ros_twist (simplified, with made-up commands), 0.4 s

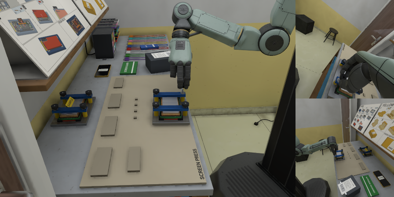R 461 -118 100, 1 2 -100, 49 87 2, 17, tips 20 37 149, 31 72 150, 8 74 150, -13 52 67. Base. Camera 853 602 504, -28 -82 -50, -94 34 -3

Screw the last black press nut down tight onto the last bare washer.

twist: {linear: {x: 0.001, y: 0.003, z: -0.004}, angular: {x: 0.00, y: 0.00, z: 0.01}}
gripper: {position: 0.002}
thumb: {thumb_x: 0.000, thumb_y: 0.000, thumb_z: 0.000}
index: {index_x: 0.000, index_y: 0.000, index_z: 0.000}
middle: {middle_x: 0.000, middle_y: 0.000, middle_z: 0.000}
ring: {ring_x: 0.000, ring_y: 0.000, ring_z: 0.000}
cmd_vel: {linear: {x: 0.000, y: 0.000}, angular: {z: 0.000}}
